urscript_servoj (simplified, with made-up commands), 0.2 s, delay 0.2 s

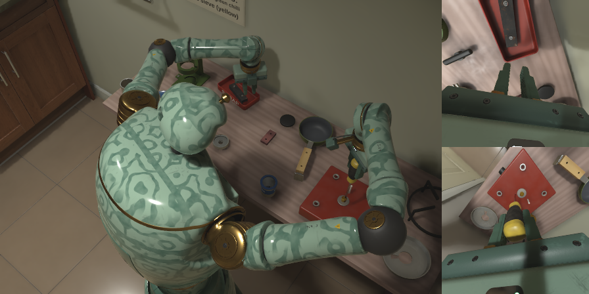R joints 137 42 -118 103 -94 102 -145, 466 -218 274, 1 0 -100, 24 97 0, 28. L joints 78 53 -71 96 115 -117 -35, 509 314 96, 2 5 -100, 90 -43 0, 20. Torso joints 328. Base. Camera -176 -598 1308, 31 51 -81, 83 -56 -4
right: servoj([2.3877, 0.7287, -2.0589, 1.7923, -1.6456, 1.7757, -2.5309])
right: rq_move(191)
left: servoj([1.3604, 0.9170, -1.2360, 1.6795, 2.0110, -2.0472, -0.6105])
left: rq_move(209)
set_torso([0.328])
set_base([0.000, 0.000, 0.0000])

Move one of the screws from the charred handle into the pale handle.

right: servoj([2.3886, 0.7293, -2.0593, 1.7925, -1.6458, 1.7767, -2.5318])
right: rq_move(254)
left: servoj([1.2528, 0.9666, -1.1902, 1.5563, 1.9397, -1.9290, -0.7696])
